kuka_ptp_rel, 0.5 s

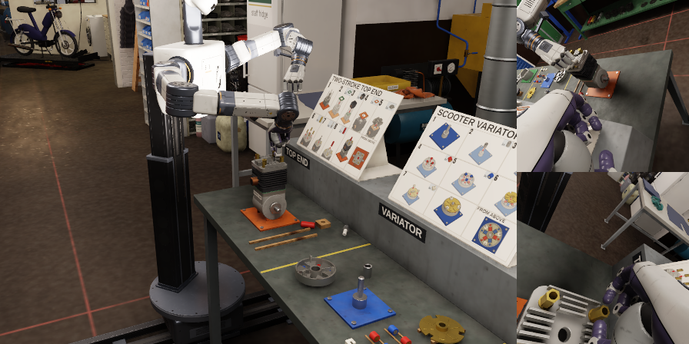R joints 89 51 -95 87 127 -84 -93, 498 -227 215, 0 1 -100, -58 82 0, 11, tips 17 28 107, 18 66 108, 6 43 74, -10 41 66, -22 39 59. L joints 120 63 -112 125 124 -55 -34, 397 152 322, -1 0 -100, -7 100 0, 15, tips 17 -26 106, 17 -68 107, 7 -43 74, -10 -40 66, -22 -40 59. Torso joints 802. Base. Camera 1137 -1717 787, -40 84 -36, 91 43 -1

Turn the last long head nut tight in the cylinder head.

R: PTP_REL {A1 4.91, A2 -13.88, A3 -8.49, A4 -3.80, A5 -10.63, A6 -20.89, A7 -45.73}
R: GRIP(1.1)
R: SET_thumb({thumb_x 0.0, thumb_y 4.9, thumb_z 0.0})
R: SET_index({index_x 1.3, index_y -11.9, index_z 0.2})
L: PTP_REL {A1 -0.36, A2 -0.22, A3 -0.25, A4 0.00, A5 -0.37, A6 0.45, A7 0.00}
L: GRIP(14.6)
SET_torso({t1 3.2})
